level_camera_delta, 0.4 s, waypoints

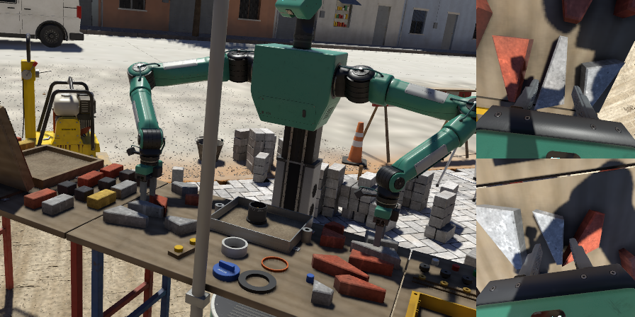R -264 673 1626, -1 100 -1, 38 1 93, 50. L 526 676 1428, 0 100 0, 44 0 90, 61. Base. Camera 748, 3 30 95, 100 -9 0

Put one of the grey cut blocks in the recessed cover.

R500500500 L500528499500500500500 B500500500
